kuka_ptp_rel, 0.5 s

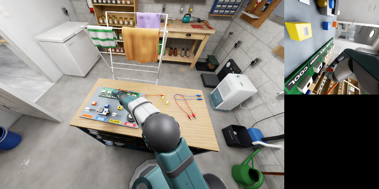R joints -89 48 84 -14 -67, 94 760 79, 56 59 -58, -73 69 -1, 1, tips 16 34 124, 17 57 125, 7 45 63. Torso joints 579. Base. Head 58 52. Camera -20 238 683, 33 52 -79, 85 -53 0

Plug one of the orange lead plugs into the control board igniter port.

PTP_REL {A1 0.20, A2 0.87, A3 0.94, A4 -4.27, A5 3.42}
GRIP(0.1)
